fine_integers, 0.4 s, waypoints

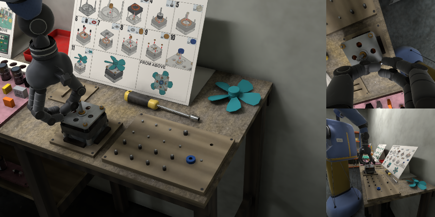R 559 2 62, 0 -1 -100, -83 -55 1, 0, tips 0 -11 158, 15 11 161, -15 4 158. Camera 787 -917 766, 2 79 -62, 99 -9 -7
55918,154,6240,27641,-14801,-9,0,0,-1123,15843,1517,1105,16071,-1517,445,15751

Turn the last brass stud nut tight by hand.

55507,65,6221,30084,-8851,-22,880,0,-1619,15841,1517,1507,15972,-1517,1451,15954
